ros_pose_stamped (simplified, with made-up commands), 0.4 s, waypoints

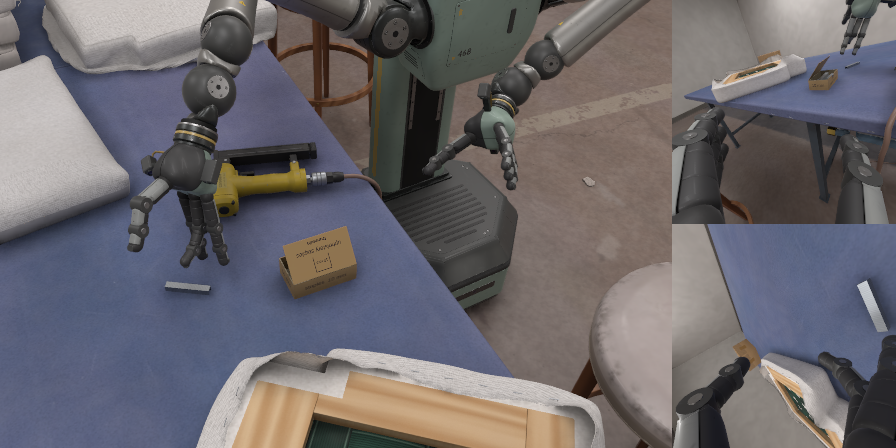R 497 -841 136, 57 -57 -59, -14 64 -76, 79, tips 0 -49 145, 23 102 129, 0 47 147, -23 101 131. L 481 -299 57, 57 -81 -16, -80 -50 -32, 126, tips 0 76 145, 23 -74 147, 0 -74 147, -23 -74 147. Camera 1179 -935 812, -63 34 -70, 47 88 0
right_pose: {position: {x: 0.4970, y: -0.8413, z: 0.1364}, orientation: {x: -0.187, y: 0.872, z: -0.382, w: 0.243}}
right_gripper: {position: 0.0788}
right_thumb: {thumb_x: 0.0000, thumb_y: -0.0490, thumb_z: 0.1452}
right_index: {index_x: 0.0230, index_y: 0.1023, index_z: 0.1293}
right_middle: {middle_x: 0.0000, middle_y: 0.0475, middle_z: 0.1471}
right_ring: {ring_x: -0.0230, ring_y: 0.1011, ring_z: 0.1306}
left_pose: {position: {x: 0.4811, y: -0.2989, z: 0.0570}, orientation: {x: 0.608, y: -0.460, z: 0.616, w: 0.200}}
left_gripper: {position: 0.1261}
left_thumb: {thumb_x: 0.0000, thumb_y: 0.0757, thumb_z: 0.1451}
left_index: {index_x: 0.0230, index_y: -0.0741, index_z: 0.1465}
left_middle: {middle_x: 0.0000, middle_y: -0.0741, middle_z: 0.1465}
left_ring: {ring_x: -0.0230, ring_y: -0.0741, ring_z: 0.1465}

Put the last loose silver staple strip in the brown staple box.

right_pose: {position: {x: 0.4800, y: -0.8322, z: 0.1240}, orientation: {x: 0.025, y: 0.956, z: -0.232, w: 0.179}}
right_gripper: {position: 0.0800}
right_thumb: {thumb_x: 0.0000, thumb_y: -0.0494, thumb_z: 0.1452}
right_index: {index_x: 0.0230, index_y: 0.1022, index_z: 0.1294}
right_middle: {middle_x: 0.0000, middle_y: 0.0478, middle_z: 0.1471}
right_ring: {ring_x: -0.0230, ring_y: 0.1030, ring_z: 0.1287}
left_pose: {position: {x: 0.4812, y: -0.2990, z: 0.0571}, orientation: {x: 0.608, y: -0.460, z: 0.616, w: 0.200}}
left_thumb: {thumb_x: 0.0000, thumb_y: 0.0750, thumb_z: 0.1451}
